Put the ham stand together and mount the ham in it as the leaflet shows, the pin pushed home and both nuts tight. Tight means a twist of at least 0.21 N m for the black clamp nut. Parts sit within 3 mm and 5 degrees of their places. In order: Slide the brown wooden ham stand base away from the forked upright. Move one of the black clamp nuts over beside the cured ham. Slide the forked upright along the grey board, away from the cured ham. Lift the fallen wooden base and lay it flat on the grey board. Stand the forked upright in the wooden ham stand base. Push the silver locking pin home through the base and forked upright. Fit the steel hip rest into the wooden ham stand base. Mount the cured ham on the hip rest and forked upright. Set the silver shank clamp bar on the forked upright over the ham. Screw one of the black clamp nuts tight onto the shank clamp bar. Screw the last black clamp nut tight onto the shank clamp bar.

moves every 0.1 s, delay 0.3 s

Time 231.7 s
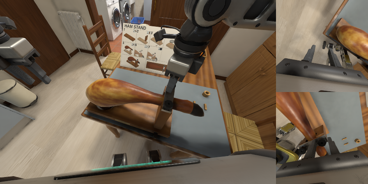C553 R528565304500600500543500590039e599515297 L416560303500600500600500506044e373526249 E495553

R500500500500441500500
R500500500500440500500e500504501
R500500500500440500500
R500500500501440500500
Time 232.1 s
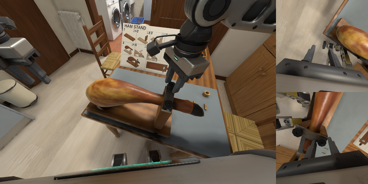C553 R528565304500600500456500590039e599518298 L416560303500600500600500506044e373526249 E495553

R500500500501441500500
R500500500500441500500e500505501
R500500500500440500500
R500500500500440500500
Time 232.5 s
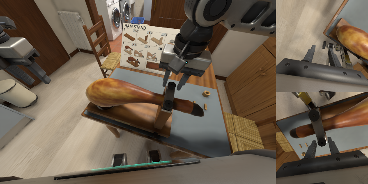C553 R528565304500600501402500522039e599520299 L416559303500600500600500506044e373526249 E495553

R500500500500440500500e499505501
R500500500500446500482
R500500500
R500500500500503500500
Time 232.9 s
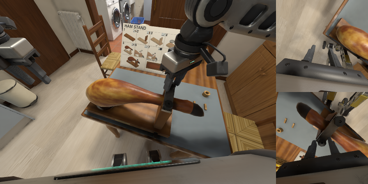C553 R528565304500600500422500437039e599523299 L416560303500600500600500506044e373526249 E495553

R500500500500532500500
R500500500500551500500e500494499
R500500500500558500500
R500500500500560500500
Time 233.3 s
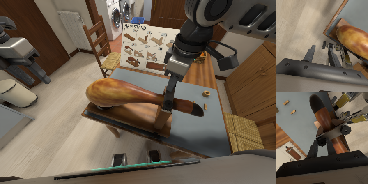C553 R528565304500600500440500420027e598524299 L416560303500600500600500506044e373526249 E495553

R500501500500560500500e500493499
R500501500500560500500
R500500500500560500500
R500500500500560500500e501492498
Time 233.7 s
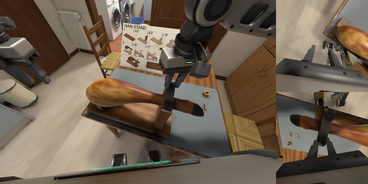C553 R528565304500600500400500494027e599522299 L416559303500600500600500506044e373526249 E495553

R500500500500559500500
R500500500500559500500
R500500500500560500500
R500501500500560500500e500491498
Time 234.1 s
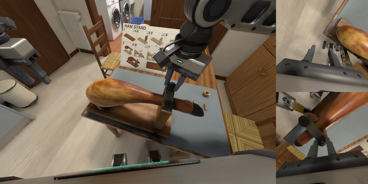C553 R528565304500600500433500575027e599519298 L416560303500600500600501506044e373525249 E495553

R500501500500560500500
R500501500500560500500
R500500500500560500500
R500500500500559500500
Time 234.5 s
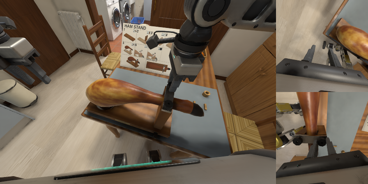C553 R528565304500600500516500599027e599516298 L416560303500600500600500506044e373526249 E495553

R500500500500559500500e501491497
R500500500500560500500
R500501500500560500500
R500501500500560500500
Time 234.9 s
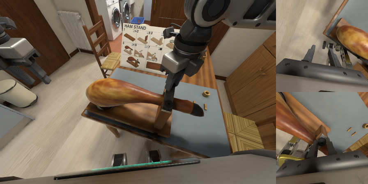C553 R528565304500600500587500549027e599514297 L416560303500600500600500506044e373526249 E495553

R500500500500560500500e500492497
R500500500500560500500
R500500500500559500500
R500500500500555500500
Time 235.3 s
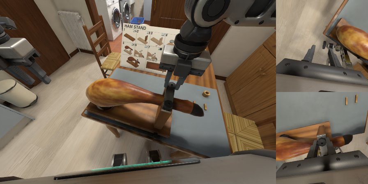C553 R528565304500600500593500462027e599511296 L416560303500600500600500506044e373526249 E495553

R500500500500535500500e499493498
R500500500500513500500
hold
hold
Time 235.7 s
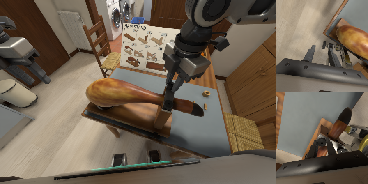C553 R528565304500600500535500406027e599508295 L416559303500600500600500506044e373526249 E495553

R500500500500493500511
R500500500500483500500
R500500500500466500500
R500500500500450500500
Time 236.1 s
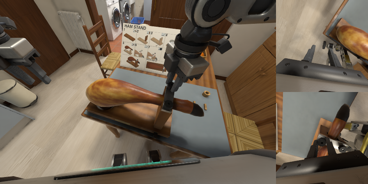C553 R528565304500600500532500405032e599507295 L416560303500600500600500506044e373526249 E495553

R500500500500442500500e500506502
R500501500500440500500
R500500500500440500500
R500500500500441500500
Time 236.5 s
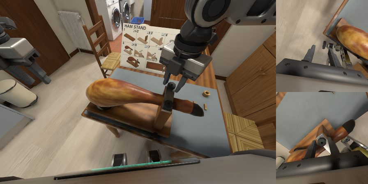C553 R528565304500600500579500438038e599509296 L416560303500600500600500506044e373526249 E495553

R500500500500441500500e500505502
R500500500500440500500
R500500500500440500500
R500501500500440500500e498505502
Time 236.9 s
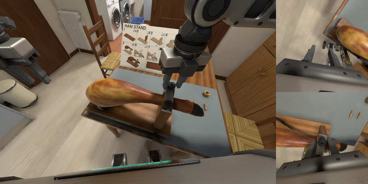C553 R528565304500600500597500523038e599512297 L416560303500600500600500506044e373526249 E495553

R500500501500440500500
R500500500500440500500
R500500500500441500500
R500500500500441500500e500504501
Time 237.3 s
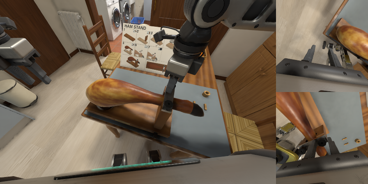C553 R528566304500600500543500591038e599515297 L416560303500600500600500506044e373526249 E495553

R500500500500440500500
R500500500500440500500
R500500500500440500500
R500500500500441500500e500504501
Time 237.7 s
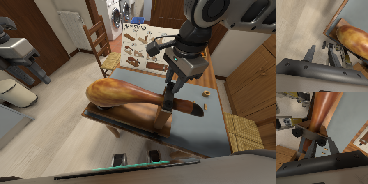C553 R528565304500600500456500590038e599518298 L416560303500600500600500506044e373526249 E495553

R500500500500441500500
R500500500500440501500
R500500500500440501500
R500500500500441500500e500505501
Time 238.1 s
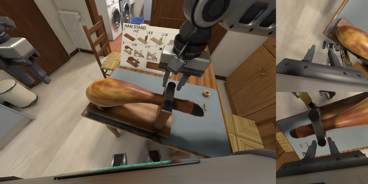C553 R528565304501600500402501522038e599520299 L416560303500600500600500506044e373526249 E495553

R500500500500440500500
R500500500500445500483
R500500500500472500500e500499500
R500500500500504500500
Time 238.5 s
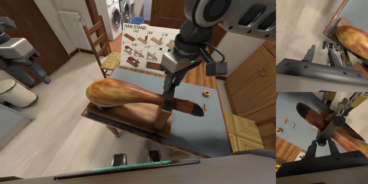C553 R528565304500600500422500438038e598523299 L416560303500600500600501506044e373526249 E495553

R500500500501532500500
R500500500500551500500
R500500500500558500493
R500500500500559500504e502493498
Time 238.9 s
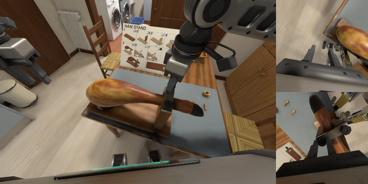C553 R528566304500600500439500420027e598524299 L416560303500600500600500506044e373526249 E495553

R500500500500560500500
R500500500500560500500
R500500500500560500500
R500500500500560500500e499493499
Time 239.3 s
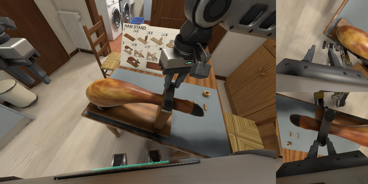C553 R528565304500600500400500494027e599522299 L416560303500600500600500506044e373525249 E495553

R500500500500560500500
R500500500500559500500
R500500500500559500500e501492498
R500500500500560500500
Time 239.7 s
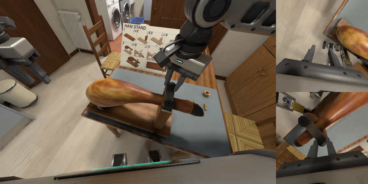C553 R528565304500600500433500575027e599519298 L416560303500600500600500506044e373526249 E495553

R500500500500560500500
R500500500500560500500
R500500500500560500500e500492498
R500500500500560500500
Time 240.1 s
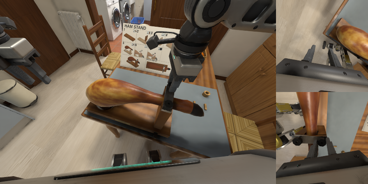C553 R528565304500600500516500599027e599516298 L416560303500600500600500506044e373526249 E495553

R500500500500560500500
R500500500500559500500e500492498
R500500500500559500500
R500500500500560500500
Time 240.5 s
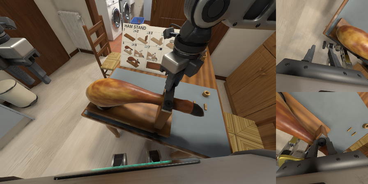C553 R528566304500600500587500549027e599514297 L416560303500600500600500506044e373526249 E495553

R500500500500560500500e500492497
R500500500500560500500
R500500500500560500500
R500500500500554500511
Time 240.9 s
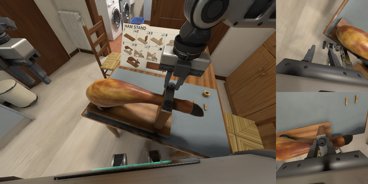C553 R528566304500600500593500462027e599511296 L416560303500600500600500506044e373526249 E495553

hold
R500500500500497500500
R500500500500468500500e501500500
R500500500500449500500
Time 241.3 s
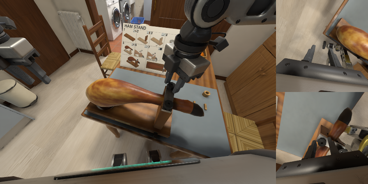C553 R528565304500600500537500407038e599508295 L416560303500600500600500506044e373526249 E495553

R500500500500442500500
R500500500500441500500
R500500500500440500500
R500500500500440500500e499506502
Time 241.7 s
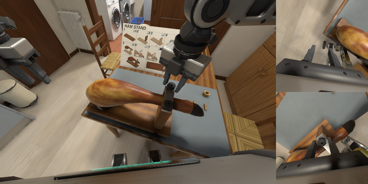C553 R528566304500600500579500439038e599509296 L416560303500600500600500506044e373526249 E495553

R500500500500440500500
R500500500500440500500
R500501500500441500500e499506502
R500501500500441500500
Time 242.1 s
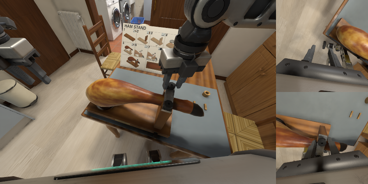C553 R528565304500600500597500523038e599512297 L416560303500600500600500506044e373526249 E495553

R500500500500440500500
R500500500500440500500e500504501
R500500500500440500500
R500500500500440500500
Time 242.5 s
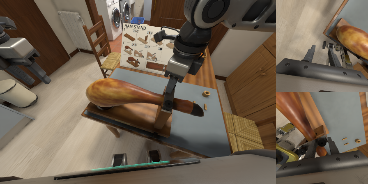C553 R528566304500600500543500590038e599515298 L416560303500600500600500506044e373526249 E495553

R500500500500441500500
R500500500500441500500e500504501
R500500500501440500500
R500500500501440500500
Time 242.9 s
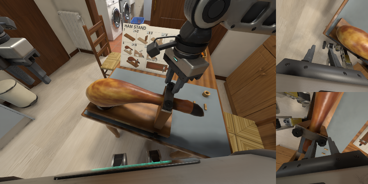C553 R528566304500600500456500590038e599518298 L416560303500600500600500506044e373526249 E495553

R500500500500441500500
R500500500500441500500e499505501
R500500500500440500500
R500500500500440500500
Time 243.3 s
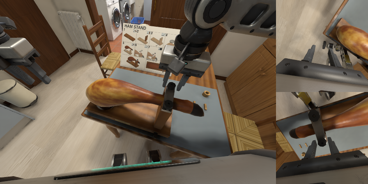C553 R528566304500600500402500522038e599521299 L416560303500600500600500506044e373526249 E495553

R500500500500440500500e499504501
R500500501500445500500
R500500500500465500500
hold
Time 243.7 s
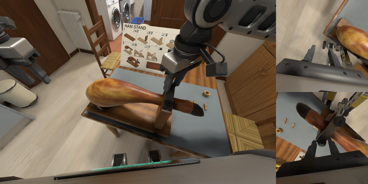C553 R528566304500600500422500437038e599523299 L416560303500600500600500506044e373526249 E495553

R500500500
hold
R500500500500501500483
R500500500500507500500
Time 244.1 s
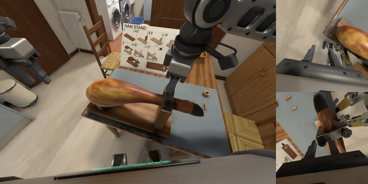C553 R528566304500600500455500411038e598525300 L416560303500600500600500506044e373526249 E495553

R500500500500516500500
R500500500500534500500
R500500500500550500500e502492498
R500500500500558500494
R500500500500560500500
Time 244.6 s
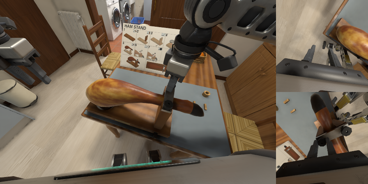C553 R528566304500600500445500417027e598524300 L416560303500600500600500506044e373526249 E495553

R500500500500560500500
R500500500500560500500
R500500500500560500500e499493499
R500500500500559500500
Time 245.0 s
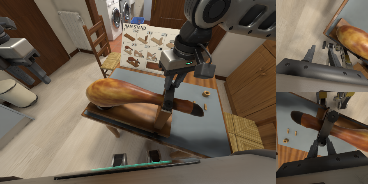C553 R528566304500600500401500483027e599522299 L416560303500600500600500506044e373526249 E495553

R500500500500559500500
R500500500500560500500e501492498
R500500500500560500500
R500500500500560500500
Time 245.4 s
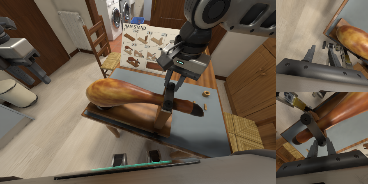C553 R528566304500600500425500566027e599520299 L416560303500600500600500506044e373526249 E495553

R500500500500560500500e499494499
R500500500500560500500
R500500500500560500500e500492498
R500500500500559500500
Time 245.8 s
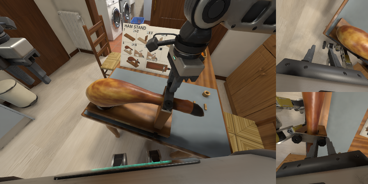C553 R528566304500600500505500600027e599517298 L416560303500600500600500506044e373526249 E495553

R500500500500559500500
R500500500500560500500e500493498
R500500500500560500500
R500500500500560500500
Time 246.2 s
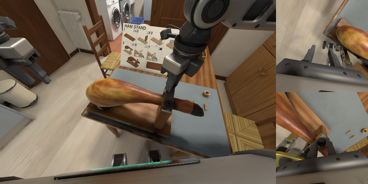C553 R528566304500600500581500558027e599514297 L416560303500600500600500506044e373526249 E495553

R500500500500560500500e501491497
R500500500500560500500
R500500500500559500500
R500500500500554500511
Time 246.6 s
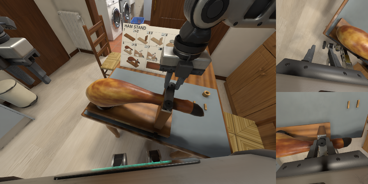C553 R528566304500600500596500473027e599511296 L416560303500600500600500506044e373526249 E495553

hold
R500500500500497500500
R500500500500468500500e501501500
R500500500500449500500
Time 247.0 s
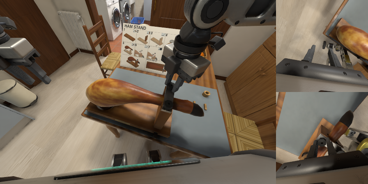C553 R528566304500600500542500409038e599508295 L416560303500600500600500506044e373526249 E495553

R500500500500442500500
R500500500500441500500
R500500500500440500500e501506502
R500500500500440500500
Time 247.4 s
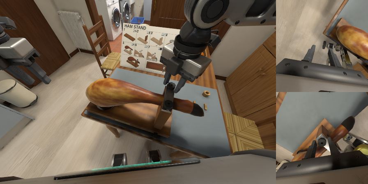C553 R528566304500600500572500430038e599509296 L416560303500600500600500506044e373526249 E495553

R500500500500440500500
R500500500500440500500e499507502
R500500500500441500500
R500500500500441500500
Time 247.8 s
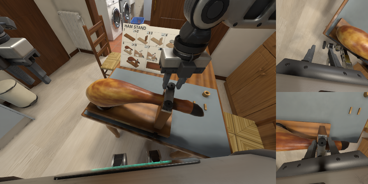C553 R528566304500600500599500512038e599513297 L416560303500600500600500506044e373526249 E495553

R500500501500440500500e500503501
R500500500500440500500
R500500500500440500500
R500501500500440500500
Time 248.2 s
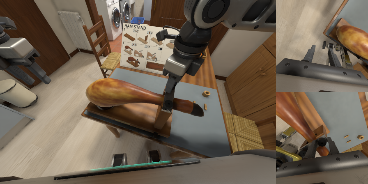C553 R528566304500600500553500585038e599516298 L416560303500600500600500506044e373526249 E495553

R500500500500441500500
R500500500501441500500e498503501
R500500500501440500500
R500500500500440500500
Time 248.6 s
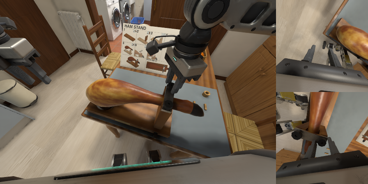C553 R528566304500600500466500594038e599519298 L416560303500600500600500506044e373526249 E495553

R500500500500440500500
R500500500500441500500e499505501
R500500500500441500500
R500500500500440500500
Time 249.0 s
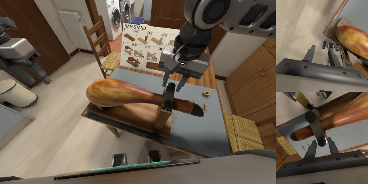C553 R528566304500600500405500532038e599521299 L416560303500600500600500506044e373526249 E495553

R500500500500440500500e499504501
R500500500500444500500
R500500500500465500500
hold
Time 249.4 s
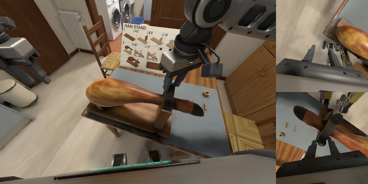C553 R528566304500600500415500447038e599524299 L416560303500600500600500506044e373526249 E495553

hold
hold
R500500500500507500463
R500500500500516500500
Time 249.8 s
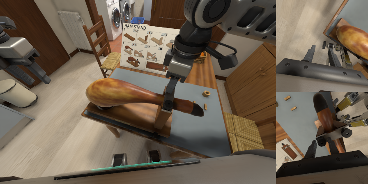C553 R528566304500600500455500411038e598525300 L416559303500600500600500506044e373526249 E495553

R500500500500532500500
R500500500500547500500e502492498
R500500500500555500500
R500500500500556500500
